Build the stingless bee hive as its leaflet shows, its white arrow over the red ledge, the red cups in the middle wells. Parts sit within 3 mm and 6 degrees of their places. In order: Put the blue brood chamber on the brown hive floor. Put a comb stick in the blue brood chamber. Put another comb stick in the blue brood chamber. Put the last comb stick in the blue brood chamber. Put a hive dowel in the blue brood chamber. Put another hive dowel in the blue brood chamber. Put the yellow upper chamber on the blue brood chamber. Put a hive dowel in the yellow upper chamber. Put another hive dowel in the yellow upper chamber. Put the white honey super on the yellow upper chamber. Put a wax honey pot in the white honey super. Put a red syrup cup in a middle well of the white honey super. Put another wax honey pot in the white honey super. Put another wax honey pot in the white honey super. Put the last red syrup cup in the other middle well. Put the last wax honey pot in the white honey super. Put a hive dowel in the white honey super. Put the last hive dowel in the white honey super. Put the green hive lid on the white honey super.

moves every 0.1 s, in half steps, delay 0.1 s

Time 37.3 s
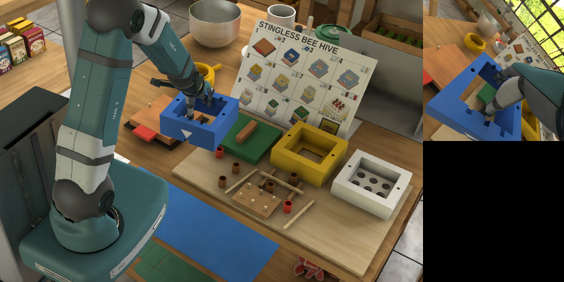C541 R497720534501600502544498590086t514500626i521604625m504599628e460604451

B495500500
Rm498537484 B496500500
B496500500
hold
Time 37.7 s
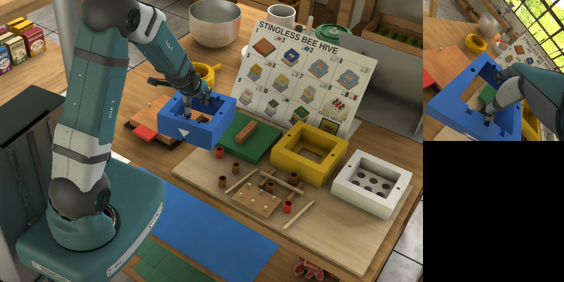C541 R495720535501600502544498590086t514500626i521604625m504599627e458604452

Rm497538484
B499500500
hold
B498500500
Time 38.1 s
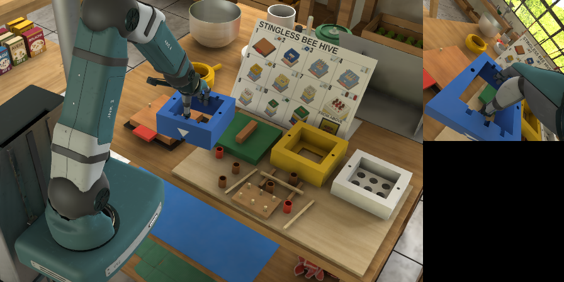C541 R495720535501600502544498590086t514500626i521604625m504599627e458604452

B498500500
Rm497539484 B497500500
B496500500
B494500500
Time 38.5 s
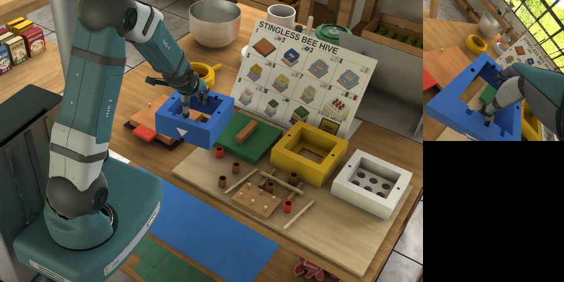C541 R494720535501600502544498590086t514500626i521604625m505599627e457604452

Rt504457479m496539484 B493500500
B493500500
B492500500
B491500500
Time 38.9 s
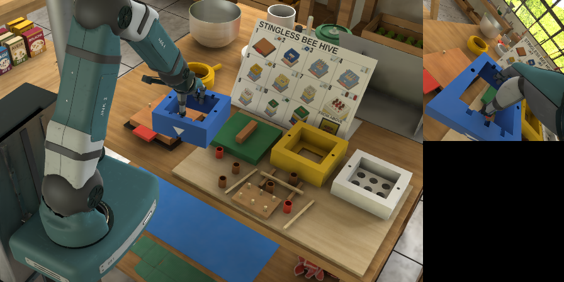C541 R491720537501600502544498590086t513500626i521604625m504599628e454604454

B491500500
Rt505456478 B490500500
B490500500
B489500500
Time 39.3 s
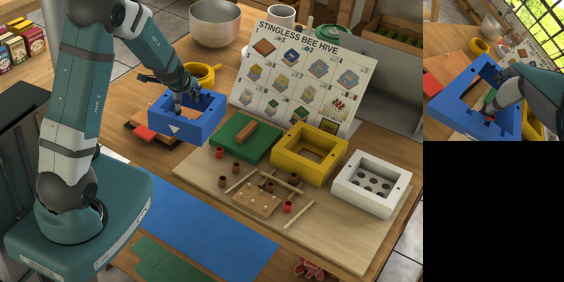C541 R487720539501600502544498590086t513500626i521604625m504599628e451604456

B489500501
B489500501
Rt506456478m497538484 B489500500
B488500500
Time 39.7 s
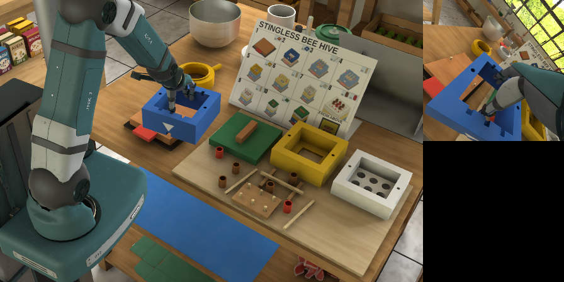C541 R483720541501600502544498590086t513500626i521604625m504599628e447604458

B488500500
B489500500
Rm498538484 B490500500
B490500500
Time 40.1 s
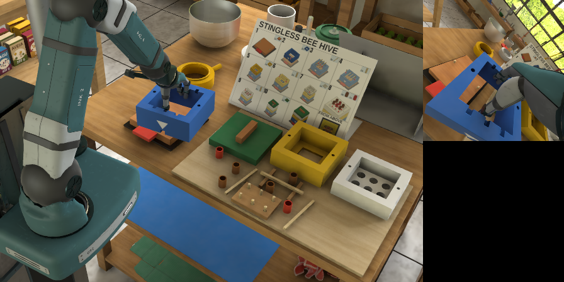C541 R479720543501600502544498590086t514500626i521604625m504599628e443604460

B490500500
B490500500
Rm497538484 B491500500
B492500500
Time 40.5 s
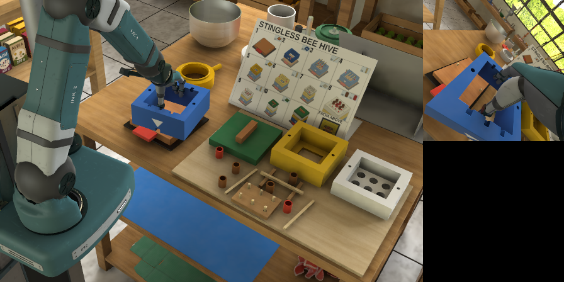C541 R475720545501600502544498590086t514500626i521604625m505599628e439604462

B492500500
B493500500
B494500500
B495500500
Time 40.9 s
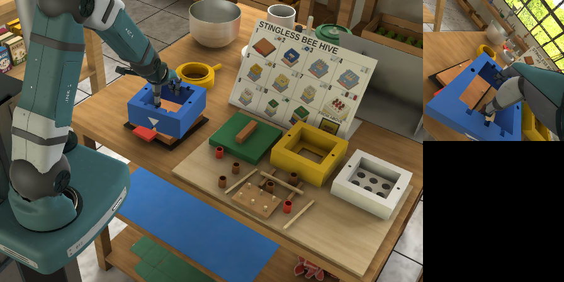C541 R473720546501600502544498590086t514500626i521604625m505599628e436604463

B496500500
B497500500
Rm496538484
hold
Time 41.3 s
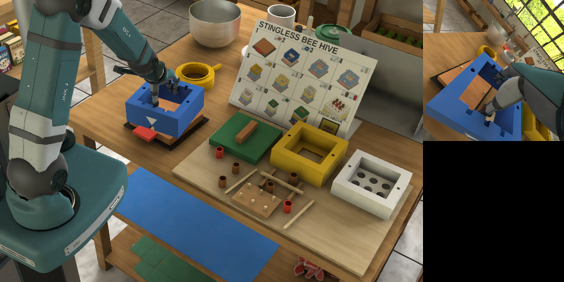C541 R472720547501600502544498590086t514500626i521604625m504599628e435604464

B499500500
hold
B498500500
Rm497537484 B497500501
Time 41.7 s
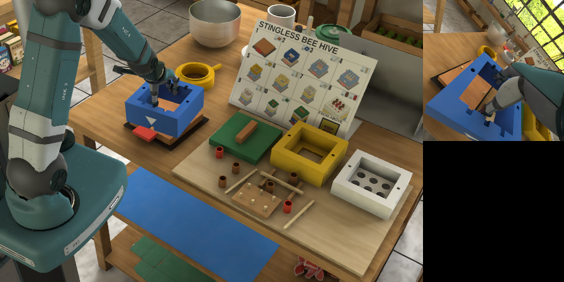C541 R471720547501600502544498590086t514500626i521604625m504599628e435604464

B496500500
B495500500
Rm497538484 B494500500
B493500500
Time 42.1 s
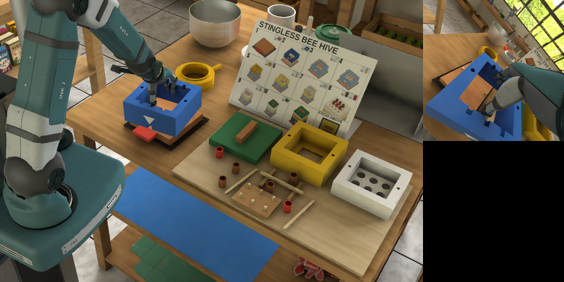C541 R470720548501600502544498590086t514500626i521604625m504598627e433604465

B492500500
B491500500
Rm497539484 B491500500
B491500500
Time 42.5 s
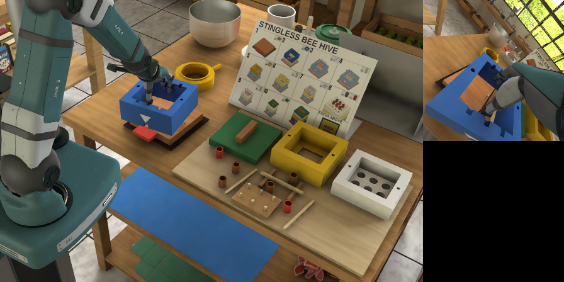C541 R466720550501600502544498590086t514500626i521604625m504599627e430604467

B490500500
B489500500
B489500500
B489500500
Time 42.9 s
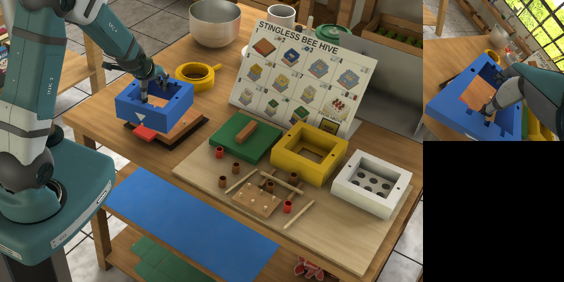C541 R463720552501600502544498590086t514500626i521604625m504599627e426604469

B489500500
B489500500
B489500501
Rm497540483 B488500501
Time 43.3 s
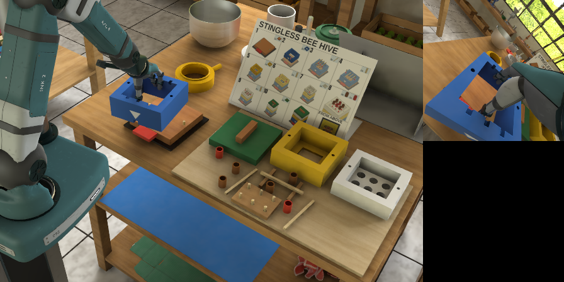C541 R459720554501600502544498590086t514500626i521604625m504599627e422604471

B488500500
B489500500
B490500500
Rt506456477 B491500500
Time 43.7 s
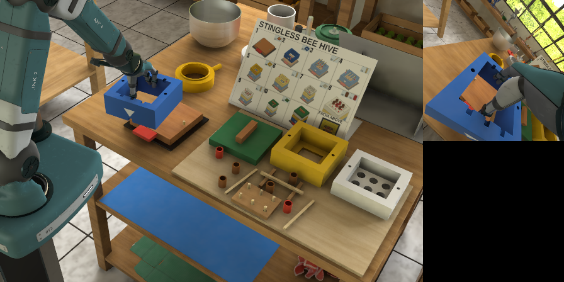C541 R454720556501600502544498590086t514500626i521604625m504599627e418604473

Rm498540483 B491500500
B491500500
B492500500
B493500500
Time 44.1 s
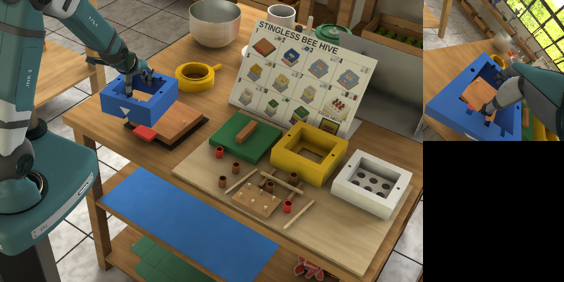C541 R451720558501600502544498590087t514500626i521604625m505599627e415604474

B494500500
Rt506456478m497541483 B495500500
B496500500
B496500500
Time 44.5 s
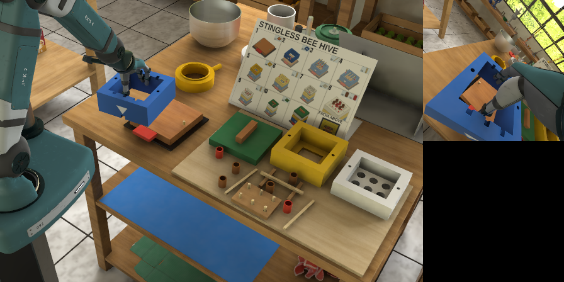C541 R449720559501600502544498590087t514500626i521604625m505600628e413604475

Rt506456478
hold
Rm496539483 B497500500
Rt505456479m496538483 B486500500
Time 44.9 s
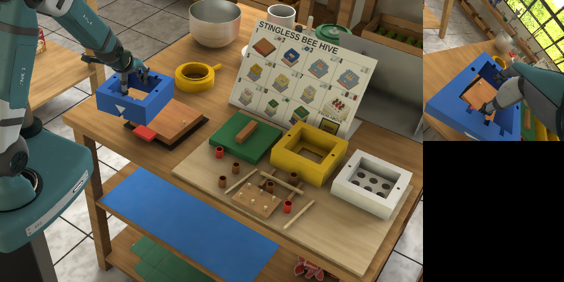C541 R449720559501600502544498590087t515501626i521604625m505601628e412604476

Rt505457479 B474500501
B468500501
Rt506457479m497537483 B475500500
Rt507457480
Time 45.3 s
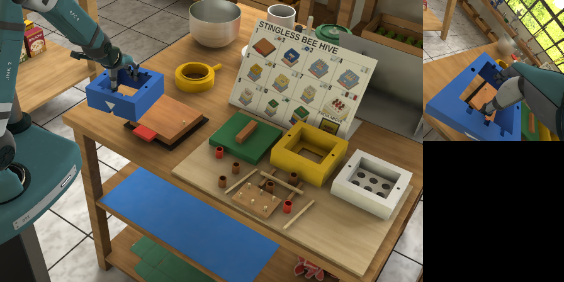C541 R438720564501600502544498590086t515501626i521604625m504600628e402604481

Rm497537484
Rt506458480
hold
Rt505458480
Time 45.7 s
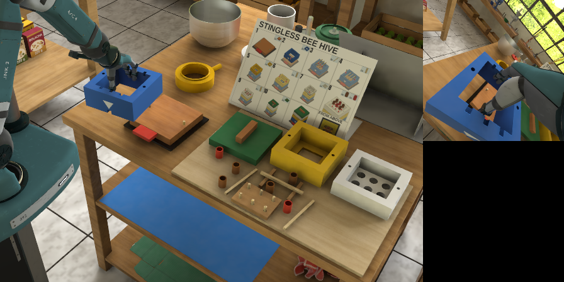C541 R439720564501600502544498590086t515501626i521604625m504600628e402604481

hold
Rt504458480
hold
Rm497537484
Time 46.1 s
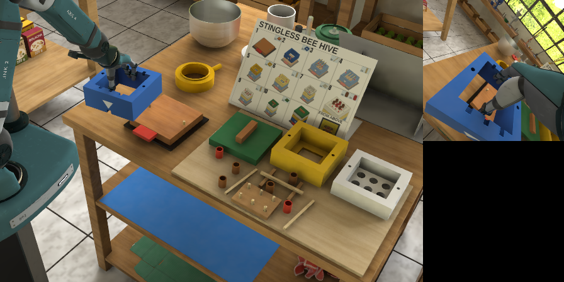C541 R439720564501600502544498590086t515501626i521604625m504600628e402604481

Rt504458481
R501500498t504459481
Rt505459481m497536484
R504498500
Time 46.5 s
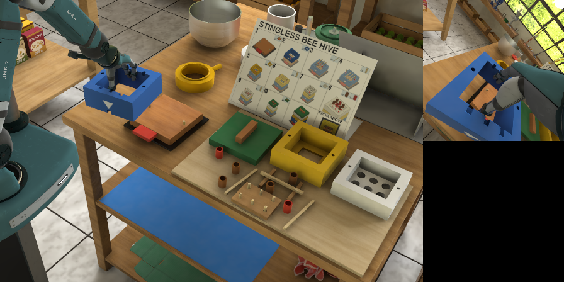C541 R439721564501600502544498590086t514501626i521604625m504600627e402604481

R517494502500504500500t506459481
R535492506500506500500
R553492510500510500500t506459481
R568494511500512500500
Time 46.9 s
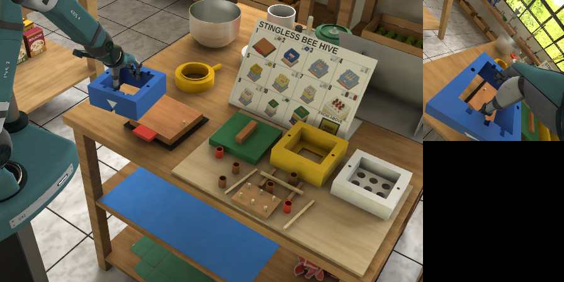C541 R445720565501600502548498588086t514501626i521604625m504599627e405606483

R581496512502516501500t506460482
R584496514502516501500m497538484
R581496512502514501500
R569500509500510500500
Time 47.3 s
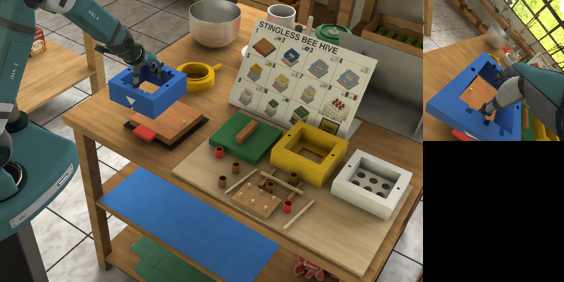C541 R461720569499600502557499582085t515502627i521604625m504600627e411610486

R555506506501508498500
R540518504501506498500
R526534501
R513546500
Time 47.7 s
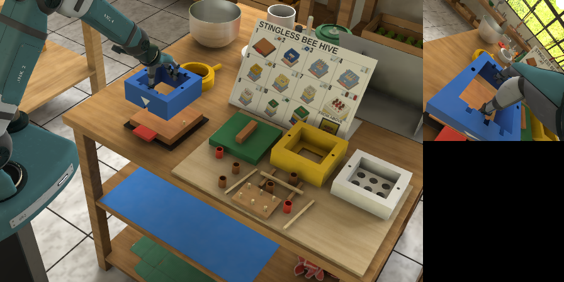C541 R470725570500600502560499580085t515502627i521604625m504601627e417614490

R505548498t505459481
R501540498
R499528497t504459481
R499516497t504460482m497538484
